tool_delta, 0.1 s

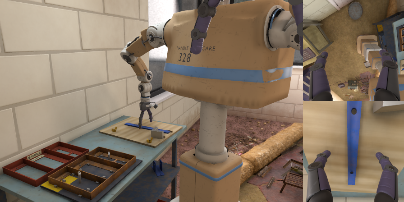R -43 502 1383, 0 100 0, -50 0 -87, 116, tips 0 -67 147, 0 66 147. L 116 3 298, 0 100 0, -64 0 77, 126, tips 0 75 146, 0 -74 147. Base. Camera 1391, 0 25 97, 100 1 0

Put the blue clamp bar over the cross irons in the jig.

R500500502500500500485t500508499i500491499 L500500500 B500500500
